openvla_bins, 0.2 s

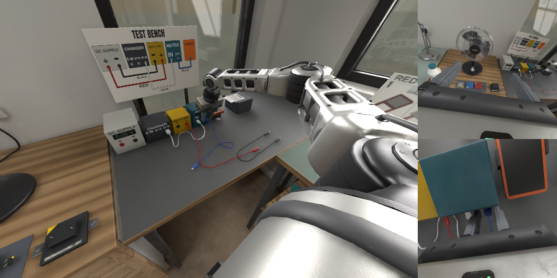R -11 -105 681, -15 54 82, 86 -34 38, 29. L -393 110 -146, -37 -36 86, 92 -27 29, 110. Base. Head -39 41. Camera 423, 0 -75 -66

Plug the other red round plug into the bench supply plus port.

128 128 129 128 128 128 67 128 128 128 128 128 128 255 128 128 128 128 128
